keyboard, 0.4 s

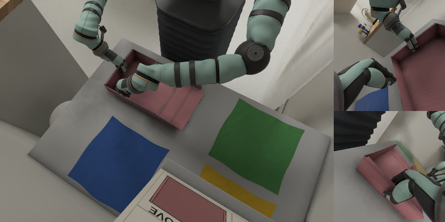R -219 771 496, 0 100 0, 86 -1 -51, 3, tips 12 34 102, 17 49 105, 1 50 105. L -162 706 347, 0 100 0, 97 0 -25, 0, tips 11 -41 103, 18 -40 105, 4 -41 105. Base. Camera 1598, -3 93 36, 100 3 0

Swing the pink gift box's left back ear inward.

R> x3 L> d65 f3 s60 q6 thumb -1 7 2 index 2 -4 2 middle 0 -3 2
